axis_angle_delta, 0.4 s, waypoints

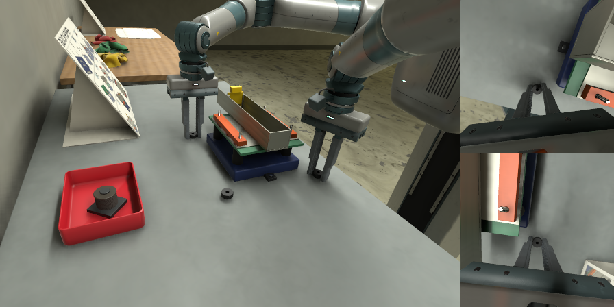R 700 -139 815, 0 0 -100, 97 24 0, 24. L 408 80 815, 0 0 -100, 61 -79 0, 24. Base. Camera 736 568 1175, -18 -84 -51, -98 17 7

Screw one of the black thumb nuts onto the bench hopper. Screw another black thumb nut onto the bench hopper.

right position: -0.6 0.6 5.1; rotation: 0.00 0.00 1.00 18.7; gripper: 1.4
left position: 0.4 -0.4 5.5; rotation: -0.02 0.00 1.00 2.3; gripper: 1.4
base: 0.0 0.0 0.0
